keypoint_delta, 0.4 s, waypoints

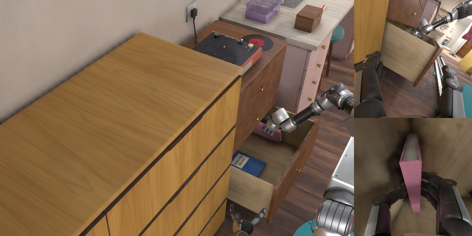R 552 1670 1880, -5 85 53, -50 44 -75, 17, tips 0 -14 142, 23 20 146, 0 20 146, -23 20 146. L 329 1589 1214, 32 7 94, 90 -33 -28, 126, tips 0 76 145, 23 -74 147, 0 -74 147, -23 -74 147. Base. Camera 1796, 0 65 76, 100 0 0

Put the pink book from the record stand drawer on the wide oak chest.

R558403401509524461523508482t500516492i500489496m500488496r500490497 L500500500 B500500500
